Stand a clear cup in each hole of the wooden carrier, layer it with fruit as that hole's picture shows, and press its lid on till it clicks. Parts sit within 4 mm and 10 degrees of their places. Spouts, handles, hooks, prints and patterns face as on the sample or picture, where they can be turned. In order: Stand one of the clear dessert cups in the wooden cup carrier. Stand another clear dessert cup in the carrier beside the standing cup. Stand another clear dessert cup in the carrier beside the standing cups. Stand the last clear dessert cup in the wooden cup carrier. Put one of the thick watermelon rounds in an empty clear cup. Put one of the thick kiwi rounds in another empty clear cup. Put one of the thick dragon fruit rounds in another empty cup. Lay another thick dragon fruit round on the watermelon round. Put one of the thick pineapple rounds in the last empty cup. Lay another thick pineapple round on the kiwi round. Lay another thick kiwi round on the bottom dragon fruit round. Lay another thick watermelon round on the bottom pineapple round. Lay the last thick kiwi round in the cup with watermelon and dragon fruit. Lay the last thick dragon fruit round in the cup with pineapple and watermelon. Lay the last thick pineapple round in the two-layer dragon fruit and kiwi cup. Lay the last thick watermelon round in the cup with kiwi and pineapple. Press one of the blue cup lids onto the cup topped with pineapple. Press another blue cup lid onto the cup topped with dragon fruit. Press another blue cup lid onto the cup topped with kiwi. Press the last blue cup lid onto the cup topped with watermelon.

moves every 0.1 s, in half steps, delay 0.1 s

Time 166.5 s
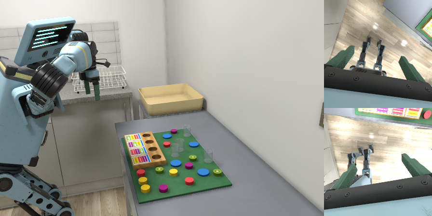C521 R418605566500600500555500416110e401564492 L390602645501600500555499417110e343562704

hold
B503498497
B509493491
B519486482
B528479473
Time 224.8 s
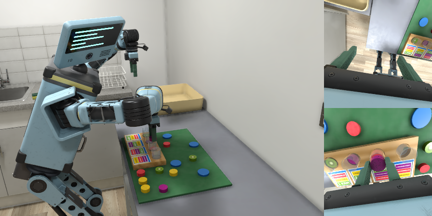C521 R484661561500600499529499404034e476594485 L457601659501600500524499403100e412576715

R500500500
hold
hold
R500506500
R498510501500500500513
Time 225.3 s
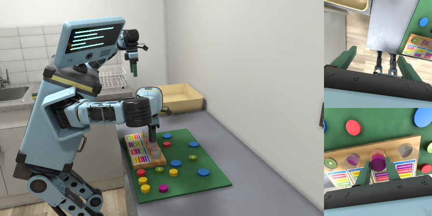C521 R484661561500600500529500404034e476594485 L457601659501600500524499403100e412576715

R498508501
hold
hold
R501500497
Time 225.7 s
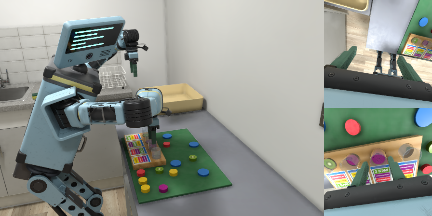C521 R483663562500600500529500404047e476594486 L457601659501600500524499403100e412576715

R504492491
R511482479
R524482455
R534488430
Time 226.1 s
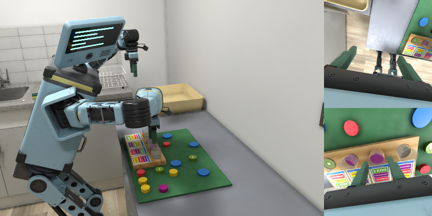C521 R485660558500600500529500404047e473594481 L457602659501600500524499403100e412576715

R543494413e455506434
R547498408e453508438
R547504408e454512444
R546510406e455516450
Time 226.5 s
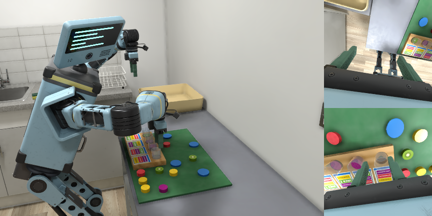C521 R494659540500600500529500404047e463597468 L457602659501600500524499403100e412576715

R545514409
R545522412
R539540425
R530554442
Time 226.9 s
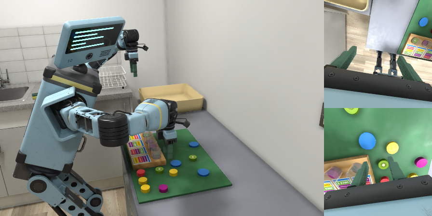C521 R504663520500600500529500404047e455601460 L457601659501600500524499403100e412576715

R517552466
R506538487
R502520499
hold
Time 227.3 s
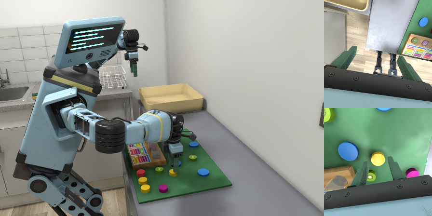C521 R507673514500600499529499404047e455604459 L457601659501600500524499403100e412576715

hold
R498500501
R498502501
R500512500
R499524498
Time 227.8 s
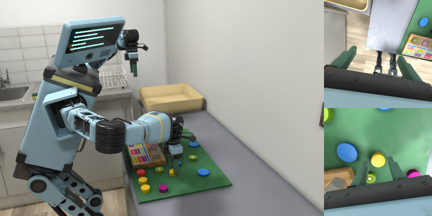C521 R507674514500600499529499404047e455604459 L457601659501600500524499403100e412576715

R499524498
R500518500e505498504
R501510502
hold
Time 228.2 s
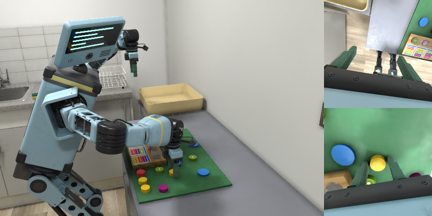C521 R507678514500600499529499404047e455604460 L457601659501600500524499403100e412576715

R500500500
R500500500500500500486
hold
hold
hold
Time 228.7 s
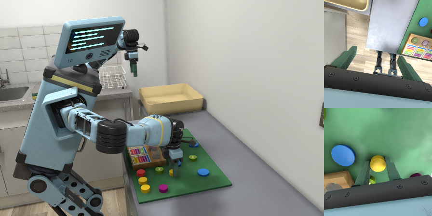C521 R507679514500600499529499404034e455604460 L457601659501600500524499403100e412576715

R500498500
R498488501
R496474505
R486456520
R475446536
